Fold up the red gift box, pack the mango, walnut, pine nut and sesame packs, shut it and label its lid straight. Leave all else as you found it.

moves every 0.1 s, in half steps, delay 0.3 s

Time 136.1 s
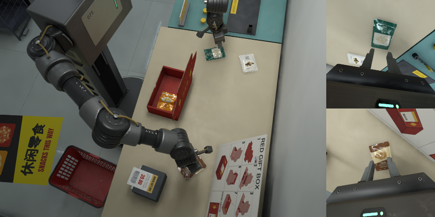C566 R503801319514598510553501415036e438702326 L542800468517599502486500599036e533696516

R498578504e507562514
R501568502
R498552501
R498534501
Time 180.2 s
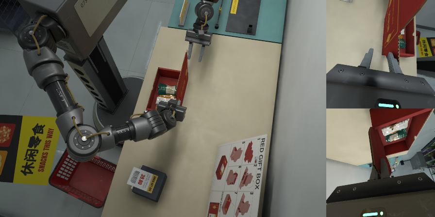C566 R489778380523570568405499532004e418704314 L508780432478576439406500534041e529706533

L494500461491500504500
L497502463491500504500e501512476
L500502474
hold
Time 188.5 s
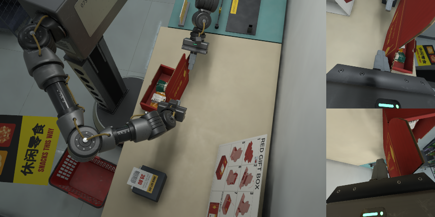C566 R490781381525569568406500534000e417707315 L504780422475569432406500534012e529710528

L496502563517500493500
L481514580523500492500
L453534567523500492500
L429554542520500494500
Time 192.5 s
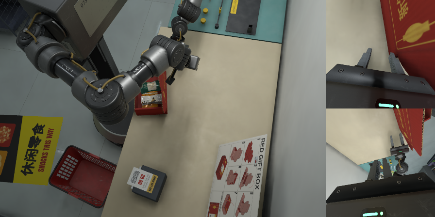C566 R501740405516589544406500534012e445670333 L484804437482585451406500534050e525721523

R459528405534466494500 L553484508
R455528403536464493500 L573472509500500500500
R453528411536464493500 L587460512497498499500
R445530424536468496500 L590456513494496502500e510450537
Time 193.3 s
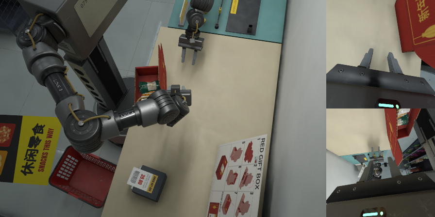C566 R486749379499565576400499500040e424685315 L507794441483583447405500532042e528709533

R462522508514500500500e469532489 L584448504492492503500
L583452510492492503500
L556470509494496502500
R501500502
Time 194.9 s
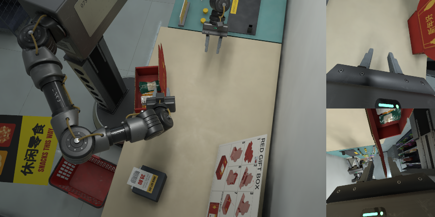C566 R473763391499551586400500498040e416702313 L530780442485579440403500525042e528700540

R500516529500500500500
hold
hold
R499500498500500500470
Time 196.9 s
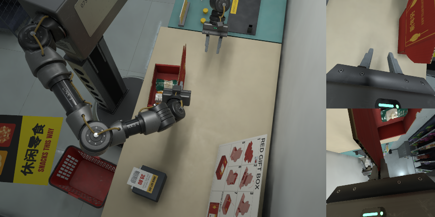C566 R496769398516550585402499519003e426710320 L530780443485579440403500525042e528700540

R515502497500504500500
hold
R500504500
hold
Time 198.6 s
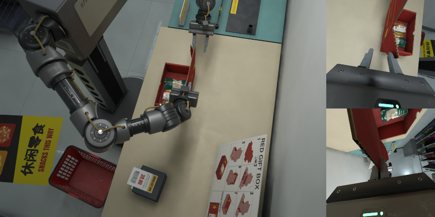C566 R502769397521550584403499524003e428711322 L513780444485578440403500524042e526703544

hold
hold
hold
L499500496
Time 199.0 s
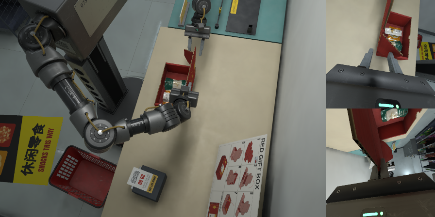C566 R502769397521550584403499525003e428711322 L510780441485576437403500524042e526704543

L494500480494500502500
L489500464489500502500
L489502457488498503500
L496502457489498502500
L502502460489500502500
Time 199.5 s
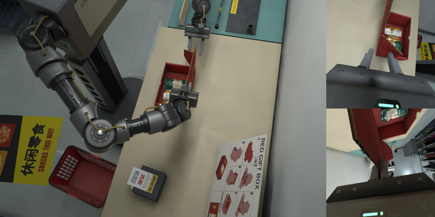C566 R502769397521550584403499525003e428711322 L509780439484575436403500524042e526706541

L505500461488500503497
L502500460479500504500
L496502457469498508489
L492502459463498510500
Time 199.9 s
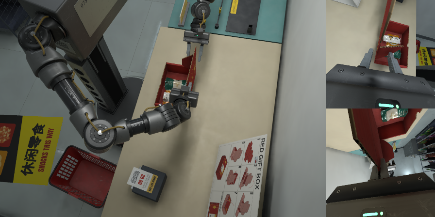C566 R502769397521550584403499525003e428711322 L508780431483570430403500524042e527710537

L493500464465498509500
L496500476476500504500
hold
L501500497
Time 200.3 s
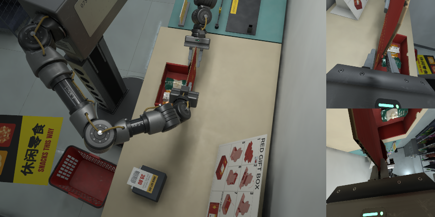C566 R502769397522550584403499525003e428711322 L508780423480554418403499524030e523719538

L500502500500498500470
L501502502
hold
hold
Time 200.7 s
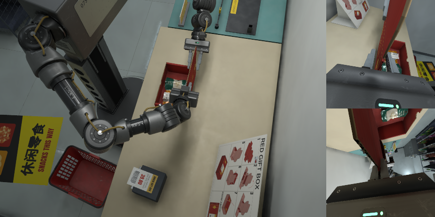C566 R502769397522550584403499525003e428711322 L507780421479547414403501524030e522721538

L503500501500500500500
hold
hold
L504502499
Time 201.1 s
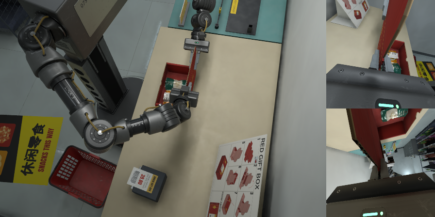C566 R502769397521550584403500525003e428711322 L507780421478547415403500525010e522721538

L504504499
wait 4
R502500499500500500500
hold
hold
R500500500
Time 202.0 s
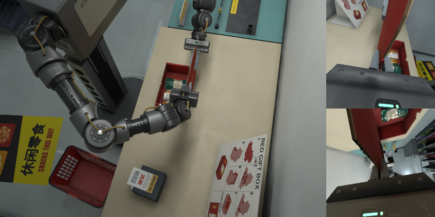C566 R502769397521550584403500525003e428711322 L507780421478547415403500525010e522721538

hold
R498500501500500500539
R497502502
R493494486498500501500
R488476453494500502500
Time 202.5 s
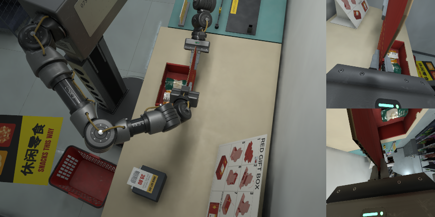C566 R502769397521550584403500525003e428711322 L507780421478547414403500525010e522721538

R483460423492500503500
R479454411489500502500
R488462410488500503500
R508480411480500506500
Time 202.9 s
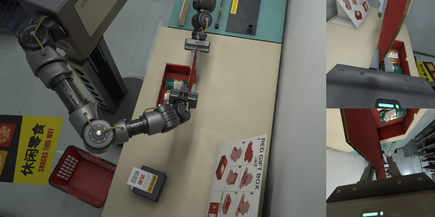C566 R501766391521552583403500524042e425706319 L508780421479547414403500524010e522721538

R533510419472500509500
R551540433465500509500
R553572453465500509500
R536600481469500508500
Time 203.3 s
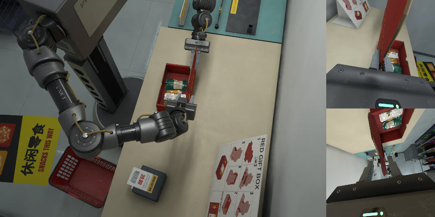C566 R500760374520561576403500525042e425696317 L507780421479547414403501524010e522721538

R516598499477500505500
R503562505
R501522502
R500504500
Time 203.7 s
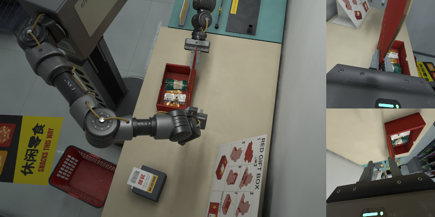C566 R508775366515577562403499525042e437697326 L508780421479547414403500524010e522721538

hold
R498500501
R488500503500496500500e494490494
R473500506500494500500
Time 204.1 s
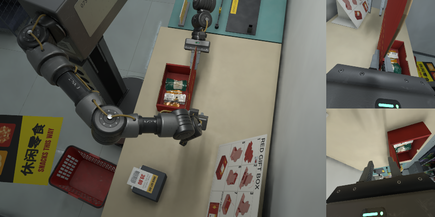C566 R508780366515579559403500525042e438698327 L508780421479547414403500524010e522721538

R462500511
R458500516500498500500
R457500526
R459500536 L500504500
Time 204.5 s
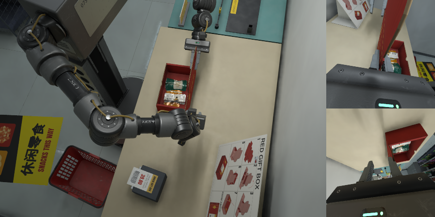C566 R504780368514579560403500522041e435697324 L508780421479547414403500524010e522721538

R470500546504500499500
R483500550509500499500
R497500550513500498500
R506500546515500497500
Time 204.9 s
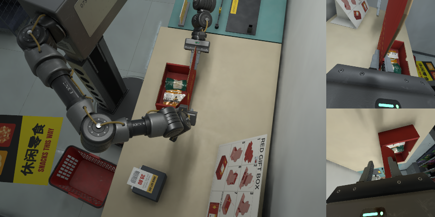C566 R496780373514579560402500522042e429698320 L507780421478547414403500525010e522721538

R513500542515500497500
R517502537512500497500
R520502535511500498500
R524500532511500498490
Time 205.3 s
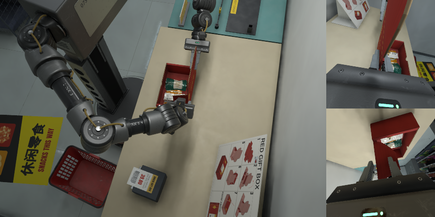C566 R496780382515573567402500522042e429703321 L507780421479547414403500524010e522721538

R520500535519500497500
R515502538529500493500
R508502531524502493500
R504502514512502497500
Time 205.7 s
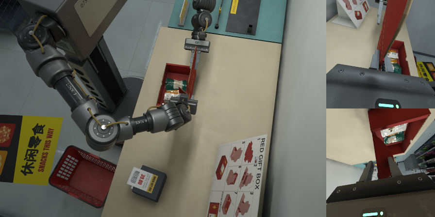C566 R500780389516567573402500521042e432707324 L508780421479547414403500524010e522721538

R501500502
R502500499502500499468
hold
hold
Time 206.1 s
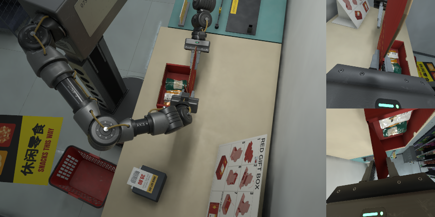C566 R501780393517558580402500522032e431712325 L508780421479547414403500524010e522721539

hold
hold
hold
R491500504500502500523 L492500503503496501521
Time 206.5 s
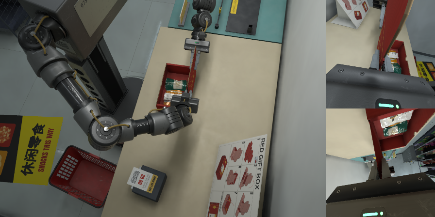C566 R501780393517558580402500521008e431712325 L507780421479547414403501524010e522721538

R481498508500502500540 L484498505503494501540
R476498507500502500540 L477498508500494500540
R476498507500500500540 L474498505500498500540
R477500505500500500535e488496489 L477498505500500500540
R483500499498500501500 L484500508503500501529
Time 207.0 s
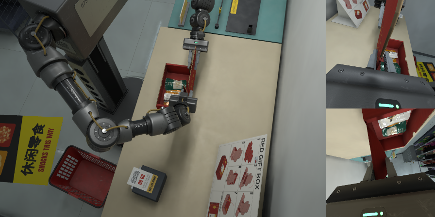C566 R499780394518558580402500522042e428713323 L505780422481547414402500522034e521722540

R484496468488500503500 L498500537517500496500
R484486432476500507500 L512496569533500492500
R485466412467500508500 L518494593546500489500
R489444414462500508460 L510500599548500490473e517422522
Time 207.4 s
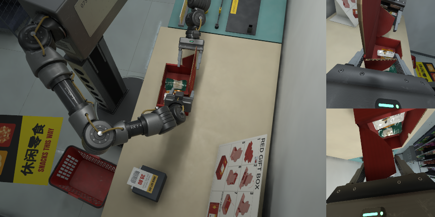C566 R495780392518560578402500522077e426711321 L502780425481551416402500522077e521721542

R502410441469500508460 L481526580544500490500
R516384473477500505460 L449554553538500492500
R527368497486498504460 L427576527532502494500
R532370512488498503460e531400522 L425576509526502495500
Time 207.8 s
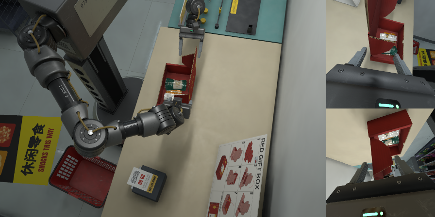C566 R493769377515576563403500523068e425695317 L503781442486574434402500521068e524708546

R539390544488500503473e547416536 L446552502515500497500
R540422579486500504500e564436554 L477522501506500498500
R544456610488500503500
R543484627488500503500
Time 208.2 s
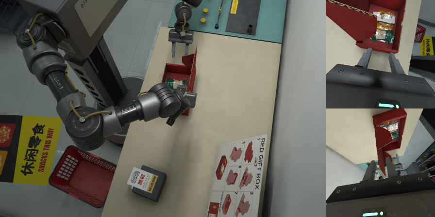C566 R499745379513582555403500523015e431677320 L490794445488584448402500522050e525716536

R543496634488500503500 L503498501
R539500625489500502500
R525498582493500500500
R509498532497500499500
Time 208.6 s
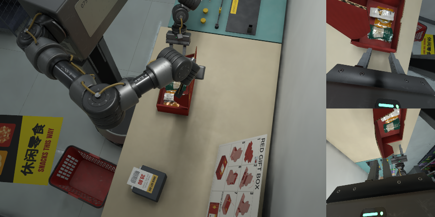C566 R507740402511587548403500523012e447672335 L489795446488585448402500522050e525716535

hold
R497500495
hold
hold
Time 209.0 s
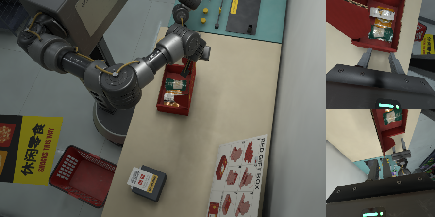C566 R510740413510589545403500523012e453671344 L489795446488585448402500522050e525716535

R502502503500498500500 L495516489500498500500
R499506503500496500500 L488532479500496500500
R499516498 L490536481
R498524497 L496528491
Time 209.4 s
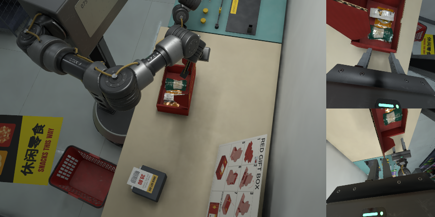C566 R510740412510589545402500522012e453671344 L489796445489585448402500522050e525717534

R500528500 L501518497
R499526503 L498514501
R499522503 L499516503e498502497
R497518499 L499518503e498504497
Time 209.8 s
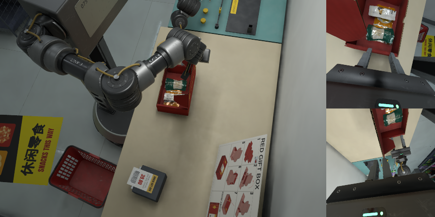C566 R510744412510588546402500521012e454674344 L488801442489585448402500520050e524722532

R494512499
R488510500
R482510502
R473512503 L501518504
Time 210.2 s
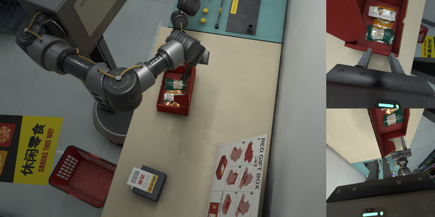C566 R509747413510588546402500521012e454676344 L488801442489584447402500520050e524721532

R466518506e488506482
R457524507
R446538509
R440554511
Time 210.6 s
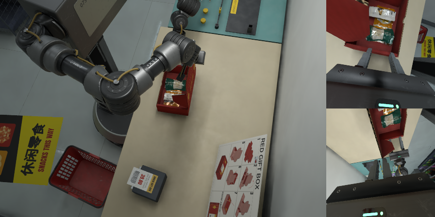C566 R504747414510588546402501521012e452676341 L488801442489584447402500520050e524721533

R437572510
R443578509
R447566511499500498500
R451570509
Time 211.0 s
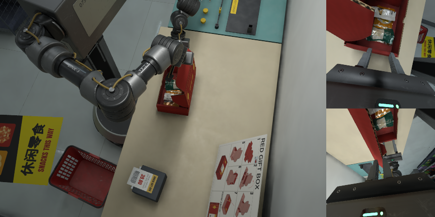C566 R493755416510588546402500521014e449682337 L488801442489584447402500520049e524721533

R472558504498500501500 L501518502
hold
hold
hold
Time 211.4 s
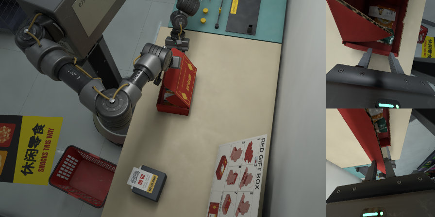C566 R482762419512588546402503520023e446689334 L488801442490584447402500520048e524721532

hold
hold
R514516503498504501500
hold
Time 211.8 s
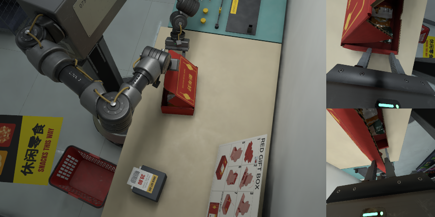C566 R482764418511588546402502519023e446690333 L488802442491584447402502520051e524722532

hold
hold
hold
hold
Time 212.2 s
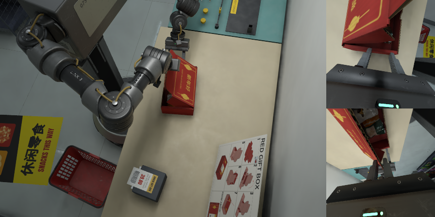C566 R483765418511588545402502520015e447690334 L488802442491584446402502520050e524722532

hold
R499492498500492500515
R496478498499484496500
R508462495497486488500e499462496
R527452494496492479500e497458492 L499512506
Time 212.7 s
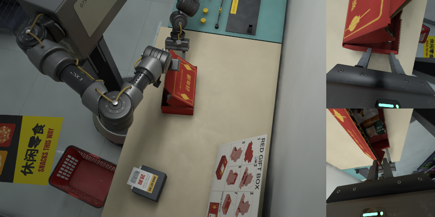C566 R483765418512588545402503520015e447690334 L488802442491584447402502520050e524722532

R544444495497498473500e496460493 L499502506
R553446494498500475500 L501490504504498499516
R555442493498500482500 L508476497502490499500
R546446494499500491482 L514472496500484500500
